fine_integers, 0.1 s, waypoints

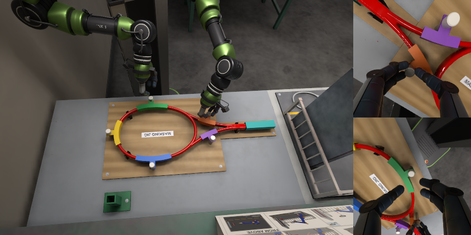R 239 -80 139, 3 9 -100, -76 65 4, 30, tips 0 -24 145, 12 23 146, -12 23 147. L 407 122 65, 9 3 -99, 24 -97 -1, 13, tips 0 13 144, 12 -15 146, -12 -18 146. Base. Camera 731 -178 825, -42 19 -89, 38 92 2
23875,-7973,13892,-12838,27941,1055,2981,0,-2416,14532,1152,2256,14648,-1152,2296,14657,40685,12194,6489,-30921,-3723,-1529,1287,0,1345,14438,1152,-1470,14647,-1151,-1833,14641,0,0,0

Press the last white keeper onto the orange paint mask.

23917,-7887,13905,-12805,27883,1006,2996,0,-2407,14536,1152,2269,14643,-1152,2341,14596,40685,12194,9489,-30916,-3720,-1506,6036,0,4024,14581,1152,-4225,14635,-1152,-4260,14671,-34,-49,5
